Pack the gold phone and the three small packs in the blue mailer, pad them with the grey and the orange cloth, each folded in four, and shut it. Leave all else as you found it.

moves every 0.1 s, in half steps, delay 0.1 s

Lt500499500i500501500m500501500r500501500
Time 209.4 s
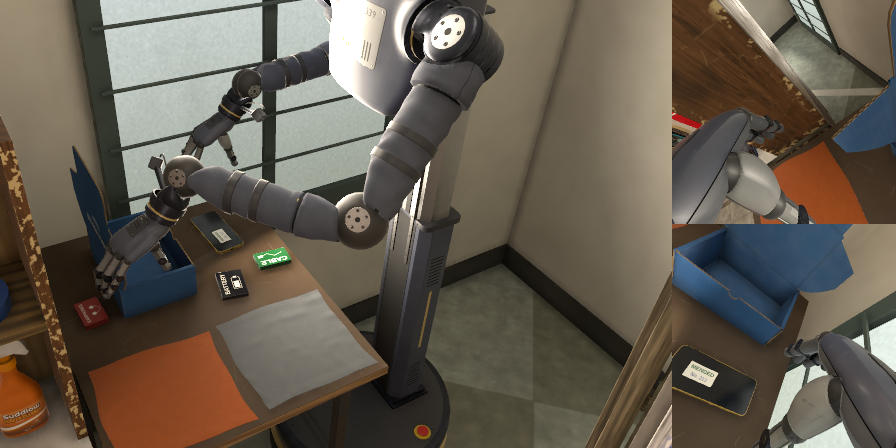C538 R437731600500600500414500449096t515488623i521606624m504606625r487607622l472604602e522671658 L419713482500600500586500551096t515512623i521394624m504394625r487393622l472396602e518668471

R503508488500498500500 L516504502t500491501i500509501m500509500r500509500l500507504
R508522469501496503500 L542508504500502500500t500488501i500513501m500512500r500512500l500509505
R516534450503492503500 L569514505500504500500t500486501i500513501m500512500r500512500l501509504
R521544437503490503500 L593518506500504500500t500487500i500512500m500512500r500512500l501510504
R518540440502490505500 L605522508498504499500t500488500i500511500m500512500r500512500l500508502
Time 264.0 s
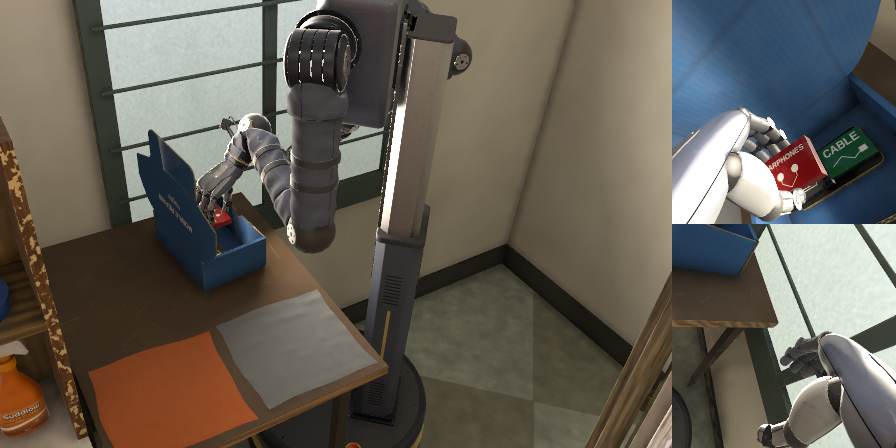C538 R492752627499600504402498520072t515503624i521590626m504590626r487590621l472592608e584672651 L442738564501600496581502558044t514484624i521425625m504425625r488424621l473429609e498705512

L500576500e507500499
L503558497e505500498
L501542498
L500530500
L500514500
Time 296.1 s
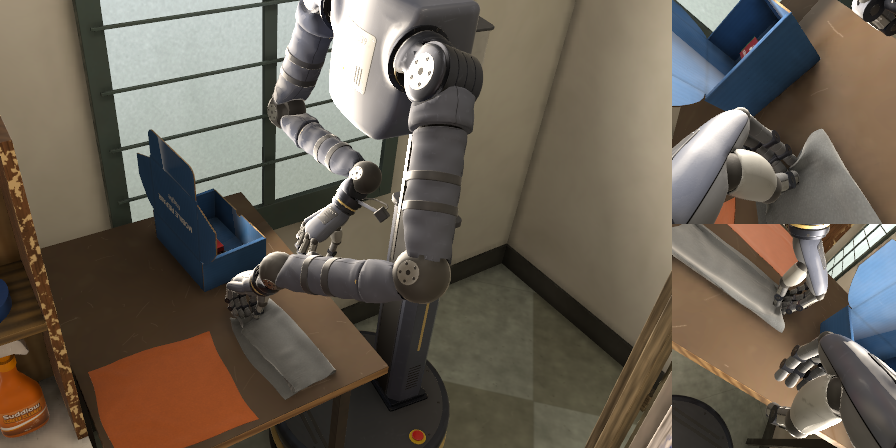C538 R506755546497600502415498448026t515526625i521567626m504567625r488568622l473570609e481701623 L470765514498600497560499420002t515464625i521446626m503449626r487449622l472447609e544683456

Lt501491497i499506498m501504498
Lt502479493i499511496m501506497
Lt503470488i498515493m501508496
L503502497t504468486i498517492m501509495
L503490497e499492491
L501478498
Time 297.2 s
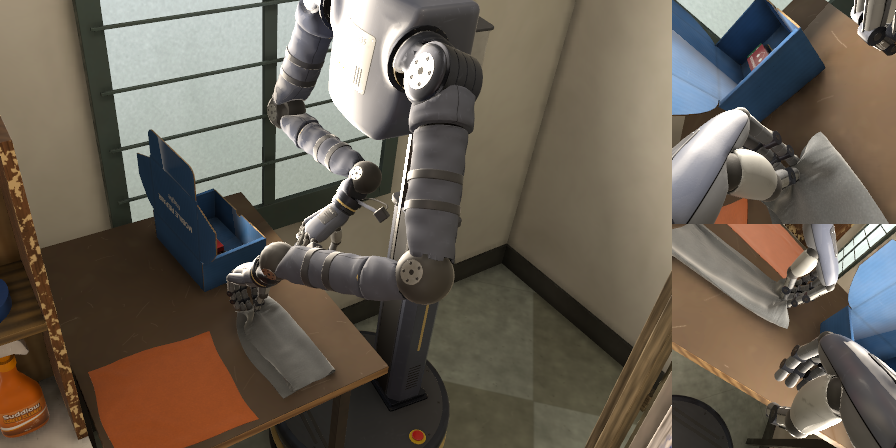C538 R506755546497600502415498448026t515526625i521567626m504567625r488568622l473570609e481701623 L470759513498600496560498420000t517462625i523448626m503452625r487453622l473451609e545681454

hold
hold
hold
L509480489507500505500
L520458473511500509500
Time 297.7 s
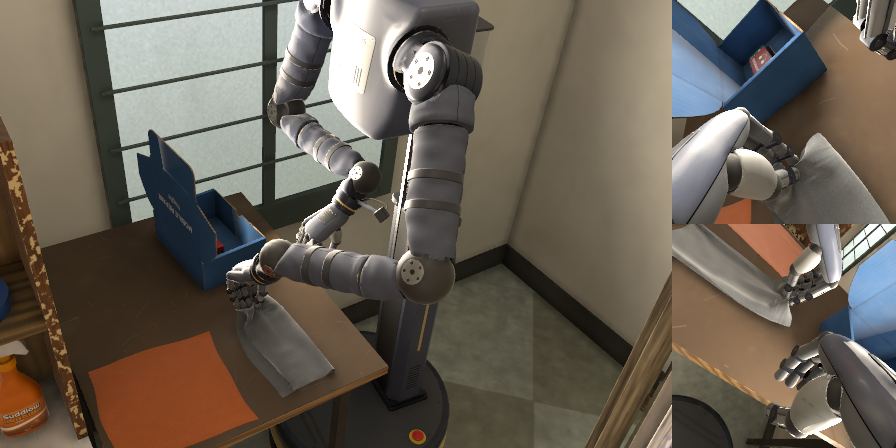C538 R506755546497600502415498448026t515526625i521567626m504567625r488568622l473570609e481701623 L470757513498600497560499420000t517462625i523448626m503452625r487453622l473451609e545680453

L528444459515500511500
L534440454519500512500
L540446445523500514500
L545458438523500514500e575448477
L547476433521500513500e590476502
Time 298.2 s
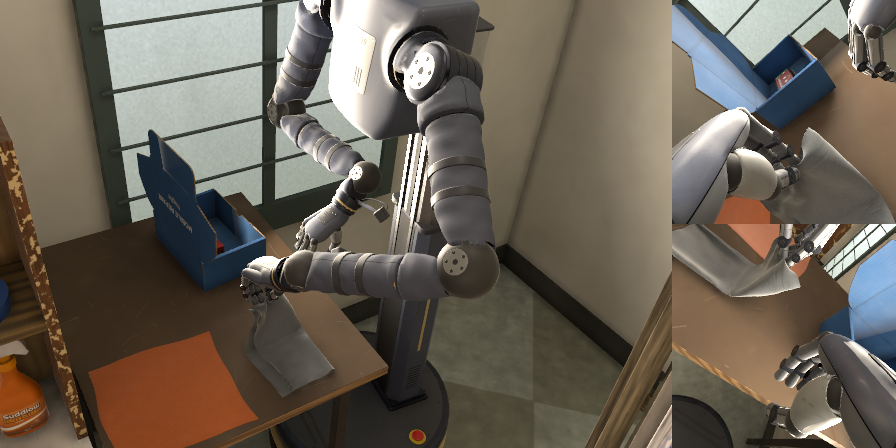C538 R506755545497600502415498448026t515526625i521567626m504567625r488568622l473570609e481701623 L478744503488599512559517421000t517461625i523447626m503452625r487453622l473451609e558666442

L550492430520502515500e583490515
L551506428520500515500
L546518430521500513500
L540532439519500512500
L537542448515500511500
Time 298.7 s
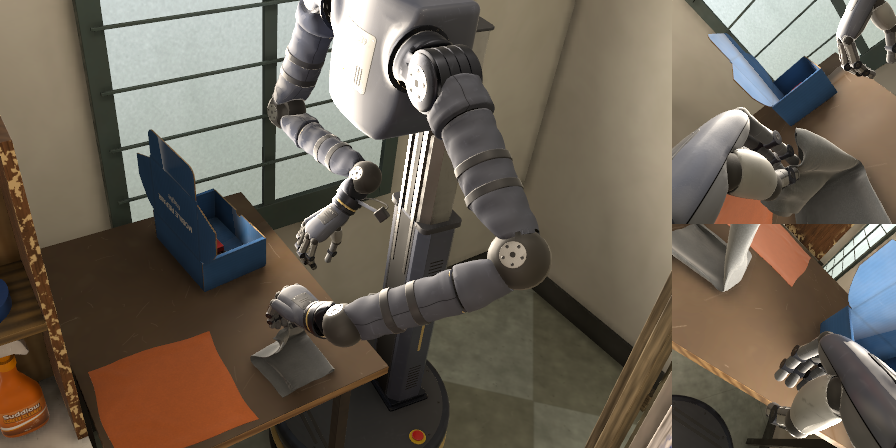C538 R506755546497600502415498448026t515526625i521567626m504567625r488568622l473570609e481701623 L490742485475592530556539426000t517461625i523447626m503452625r487453622l473451609e577662445

L531550456513500510500
L526554463511500509500
L524554469510500506500
L520550473507500505500
L511542483503500503500
